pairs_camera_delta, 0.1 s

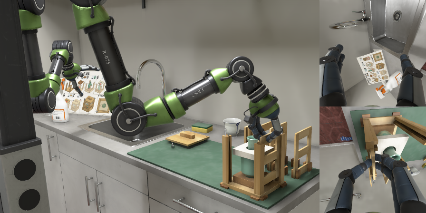R 329 95 1089, 22 82 52, -71 -23 67, 0, tips 0 -8 145, 12 9 146, -12 8 147. L -360 -128 1784, 53 35 77, -50 87 -5, 126, tips 0 75 145, 12 -74 147, -12 -74 147. Base. Camera 559, -5 -97 -23

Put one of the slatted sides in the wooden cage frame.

R: position x=+0 y=+19 z=+4 rotation rx=-0.1 ry=+0.1 rz=-0.1 thumb thumb_x=+0 thumb_y=+26 thumb_z=-15 index index_x=+0 index_y=-22 index_z=-12 middle middle_x=+0 middle_y=-24 middle_z=-12 | L: position x=+0 y=+0 z=+0 index index_x=+0 index_y=+0 index_z=+0 middle middle_x=+0 middle_y=+0 middle_z=+0 | base forward=+0 left=+0 turn_left=+0.0
